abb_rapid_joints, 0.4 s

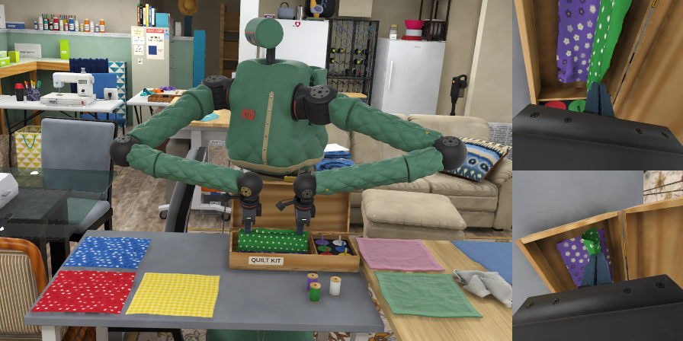R joints 72 13 -97 110 -91 92 -19, 484 135 110, -32 -16 -93, -83 -42 36, 2. L joints 59 75 -88 137 84 -77 -3, 398 305 110, -32 -16 -94, -83 -42 35, 2. Torso joints 773. Base. Camera 2055 880 836, -87 -40 -28, -43 90 5
T_ROB_R: MoveAbsJ [71.9,13.5,-96.9,109.7,-91.1,92.4,-19.0], vmax, fine, tool0;
T_ROB_R: g_MoveTo 1.7;
T_ROB_L: MoveAbsJ [59.0,75.1,-88.4,137.0,84.1,-77.2,-2.9], vmax, fine, tool0;
T_ROB_L: g_MoveTo 1.8;
Set_torso [773.4];
Set_base [0.0,0.0,0.0];

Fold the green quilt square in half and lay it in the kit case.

T_ROB_R: MoveAbsJ [71.4,12.7,-97.6,107.1,-93.4,91.2,-20.9], vmax, fine, tool0;
T_ROB_R: g_MoveTo 1.1;
T_ROB_L: MoveAbsJ [58.2,74.4,-88.7,134.5,82.1,-76.5,-4.3], vmax, fine, tool0;
T_ROB_L: g_MoveTo 1.4;
